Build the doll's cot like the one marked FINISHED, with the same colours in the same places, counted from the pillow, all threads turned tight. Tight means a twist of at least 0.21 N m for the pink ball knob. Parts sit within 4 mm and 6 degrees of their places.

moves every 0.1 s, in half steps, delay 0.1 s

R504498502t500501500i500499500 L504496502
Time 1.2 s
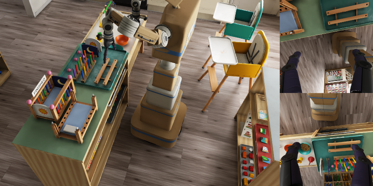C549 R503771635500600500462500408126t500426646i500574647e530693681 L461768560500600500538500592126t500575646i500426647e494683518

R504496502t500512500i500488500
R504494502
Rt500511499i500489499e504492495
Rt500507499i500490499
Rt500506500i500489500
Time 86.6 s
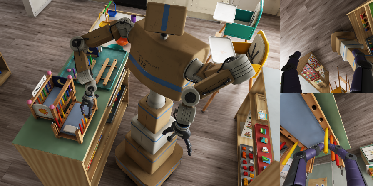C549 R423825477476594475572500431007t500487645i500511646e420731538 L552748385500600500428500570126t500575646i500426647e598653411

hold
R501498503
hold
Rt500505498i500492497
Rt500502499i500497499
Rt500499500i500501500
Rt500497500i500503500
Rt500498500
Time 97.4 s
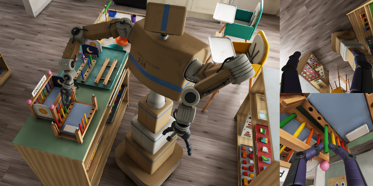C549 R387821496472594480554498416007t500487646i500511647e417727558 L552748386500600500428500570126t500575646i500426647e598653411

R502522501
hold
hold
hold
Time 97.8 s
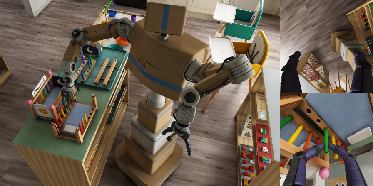C549 R387825496472594480554498416007t500487646i500511647e417730557 L552748386500600500428500570126t500575646i500426647e598653411

hold
Rt500505498i500490496
Rt500502500i500497499
Rt500499500i500501500
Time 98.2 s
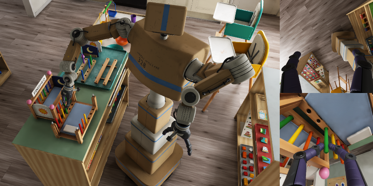C549 R387825496472594480554498416007t500487646i500511647e417730557 L552748386500600500428500570126t500575646i500426647e598653411

Rt500497500i500503500
Ri500503500
hold
Ri500503500
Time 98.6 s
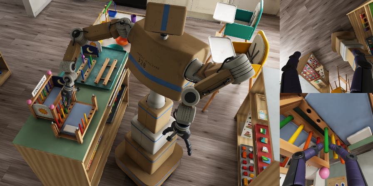C549 R387825496472594480554498416013t500484646i500514647e417730557 L552748386500600500428500570126t500575646i500426647e598653411

Ri500502500
R502492501t500495500i500506500
R502474501
R503450504
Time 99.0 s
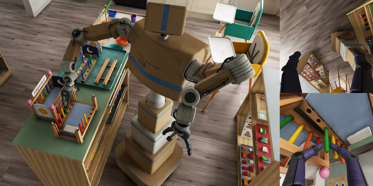C549 R387824496472594480554498416019t500482646i500518647e417729557 L552748386500600500428500570126t500575646i500426647e598653411

R505428509500502500500t500498500
R506416520501508498500i500501500
R514432555501522498500
R520458589500536500500
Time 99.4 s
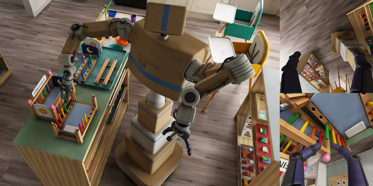C549 R388810499471594481551498414025t500479646i500521647e416723561 L552748386500600500428500570126t500575646i500426647e598653411

R524484609500542500500
R524496613501544498500e515482562
R523502615503546499500e516484559
R524504613503546499500
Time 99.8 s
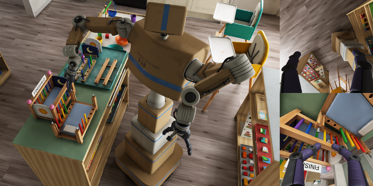C549 R392807521467594490523498403026t500478646i500521647e418719576 L552748386500600500428500570126t500575646i500426647e598653411

R526508614503546499500
R524510613500546500500
R523512610500544500500
R524514613500546500500
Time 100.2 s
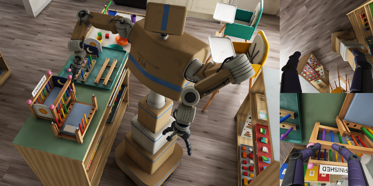C549 R396809544465594501491498400026t500478646i500521647e424717589 L552748386500600500428500570126t500575646i500426647e598653411

R524514613501544498500
R524514613503544499500
R524514613502546501500
R524514609500544500500
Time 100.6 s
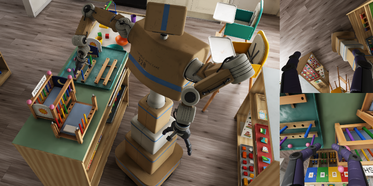C549 R400813568468594513460499408026t500478646i500521647e431713600 L552748386500600500428500570126t500575646i500426647e598653411

R522516612500544500500
R523516610501544498500
R522514612500546500500
R524514613500546500500
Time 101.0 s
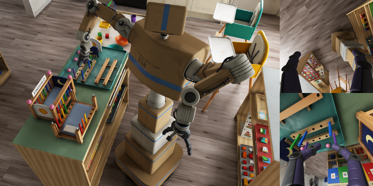C549 R405817591474594522433499426026t500478646i500521647e437709607 L552748386500600500428500570126t500575646i500426647e598653411

R523514610500544500500e523494522
R523516610501544498500e520494514
R522514608500542500500e511498510
R522512603500540500500e505498504
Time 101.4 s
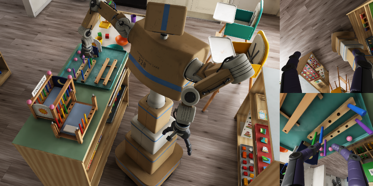C549 R409820614483594529413500451026t500478646i500521647e442706612 L552748386500600500428500570126t500575646i500426647e598653411

R519508580500532500500e500500500
R513504553500522500500e498502499
R508500526e499508502
hold
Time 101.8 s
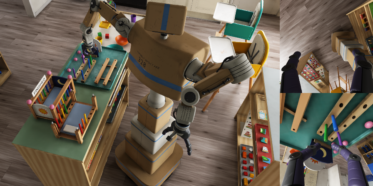C549 R411823629489594532405500469026t500478646i500521647e443706612 L552748386500600500428500570126t500575646i500426647e598653411

hold
hold
hold
hold
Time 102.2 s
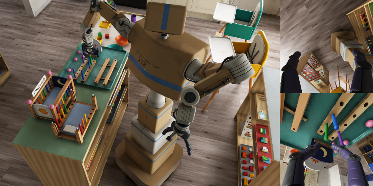C549 R412823629490594532405500469026t500478646i500521647e443706612 L552748386500600500428500570126t500575646i500426647e598653411

hold
R504496497
hold
hold
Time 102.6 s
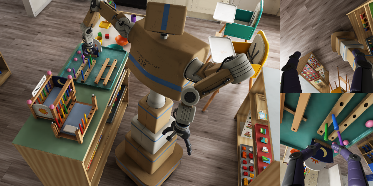C549 R412823629490594532405500469026t500478646i500521647e443706612 L552748386500600500428500570126t500575646i500426647e598653411

hold
R502512501t500501500i500497499
R502528501t500505499i500492498
R504540502t500501500i500498499
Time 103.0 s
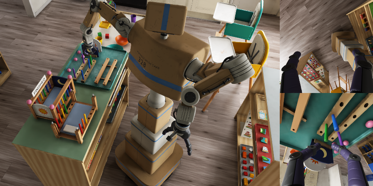C549 R412824629489594532405500469024t500479646i500520647e443707612 L552748386500600500428500570126t500575646i500426647e597653411

R504542500t500504499i500494498
R503530499t500501500i500500501
R503516499t500504499i500495499
R504506500t500503501i500498502
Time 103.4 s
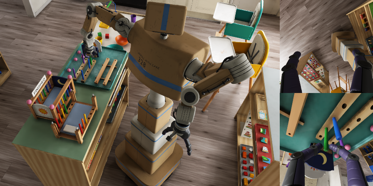C549 R412832629490594532405500469016t500482645i500515646e437712607 L552748386500600500428500570126t500575646i500426647e597653411

Rt500503501i500497501
Rt500503501i500497501
Rt500505500i500495500
Rt500503500i500497500
Rt500503499i500495498
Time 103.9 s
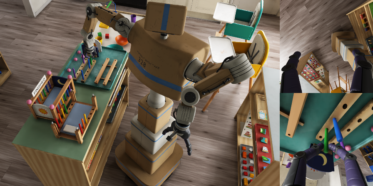C549 R412833629489594532405500469009t500487646i500512647e436713606 L552748386500600500428500570126t500575646i500426647e598653411

Rt500506497i500490495
Rt500508496i500487494
R502494501
R502478501t500509497i500487495
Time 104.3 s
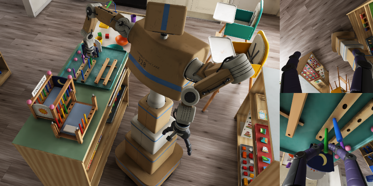C549 R412833629489594532405500469007t500487646i500511646e436713606 L552748386500600500428500570126t500575646i500426647e598653411

R503458499
R504426500e540452532
R504400500
R503384499
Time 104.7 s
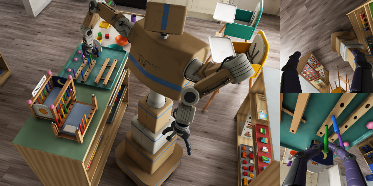C549 R412822629489594532405500469007t500488646i500511647e441708611 L552748386501600500428500570126t500575646i500426647e598653411

R501384494500498500500
R500386476501492498500
R499398455501482498500
R497422428502472501500
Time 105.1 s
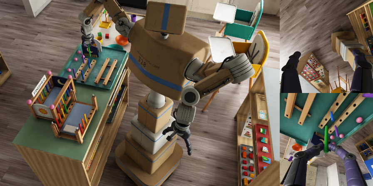C549 R412800626488594532406500465007t500488646i500511647e453695617 L552748386500600500428500570126t500575646i500426647e597653410

R495450404502462501500
R495484389500458500500
R495508385498456499500
R494522387498456499500
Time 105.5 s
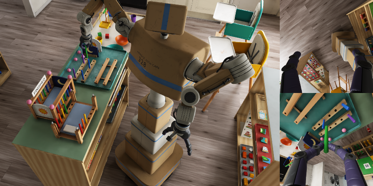C549 R410792606480594528419500442007t500488646i500511647e454691616 L552748386501600500428500570126t500575646i500426647e597653410

R495526389500456500500
R495528389500456500500
R493528388500454500500
R493526388500456500500
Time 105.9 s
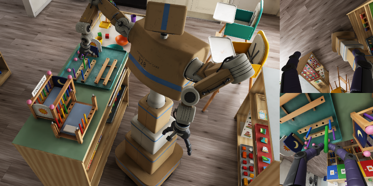C549 R408798583473594521441500420007t500488646i500511647e442699611 L552748386500600500428500570126t500575646i500426647e597653410

R495526389500456500500
R495526389500456500500
R496526387499456502500
R496524387499456502500
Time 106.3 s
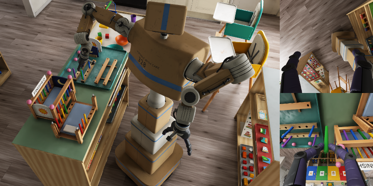C549 R406804559468594511469501405007t500488646i500511647e431712600 L552748386500600500428500570126t500575646i500426647e598653410

R497524390500456500500
R498520388500454500500
R500518387497454501500e474538430
R504514389497456501500e475526426
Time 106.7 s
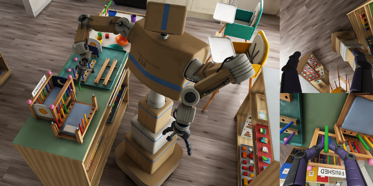C549 R405809536466594500500501400007t500488646i500511647e423724586 L552748386500600500428500570126t500575646i500426647e598653411

R507512388499456502500e477522423
R514508387500454500500
R525510388500452500500
R540510397500452500500
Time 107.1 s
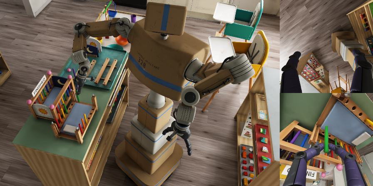C549 R407812513467594490532500405007t500488646i500511647e419729571 L552748386500600500428500570126t500575646i500426647e598653411

R555512402497450501500
R567514415497452501500
R573516426498456499500
R560512449500468500500
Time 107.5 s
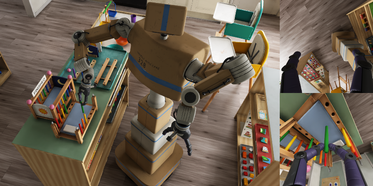C549 R418816493473594479562500422007t500488646i500511647e419735557 L552748386500600500428500570126t500575646i500426647e598653411

R541508469500480500500
R522502486500490500500
R508498497498496499500
hold
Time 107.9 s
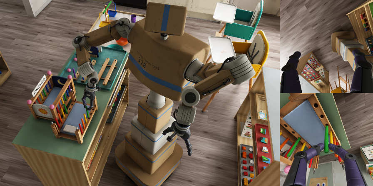C549 R426817486476594476572501431007t500488646i500511647e420738550 L552748385500600500428500570126t500575646i500426647e598653411

hold
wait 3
R501498503
hold
hold
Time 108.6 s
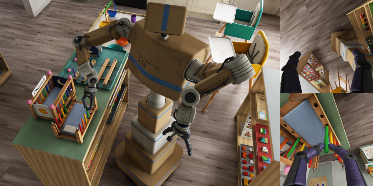C549 R426817487476594475572500431007t500488646i500511647e420738551 L552748385500600500428500570126t500575646i500426647e598653411

hold
R499512502
R500528500502500501500
R502536501
R502530501
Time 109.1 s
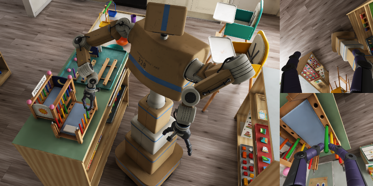C549 R425820486476594475572500431007t500488646i500511647e421739551 L552748386500600500428500570126t500575646i500426647e598653411

R501516503
R501504503
R501498503
hold
